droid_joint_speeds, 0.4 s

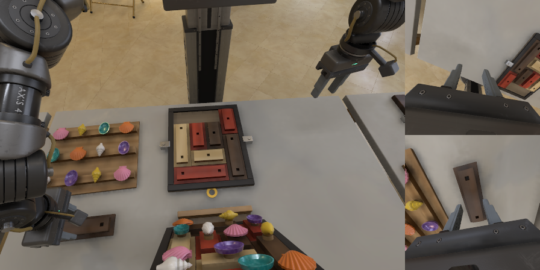R joints 84 24 -135 30 -56 36 22, 649 -468 837, -1 0 -100, 100 -5 -1, 47. L joints 107 36 -114 126 -71 3 8, 430 240 981, 0 0 -100, 17 -99 0, 47. Torso joints 772. Camera 790 -165 1393, -54 9 -84, 15 99 1

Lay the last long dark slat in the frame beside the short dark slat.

[-0.10, -0.09, -0.08, -0.21, 0.05, 0.13, -0.02, 0.57, 0.00, 0.00, 0.00, -0.01, 0.00, 0.01, -0.01, 0.57, -0.002]
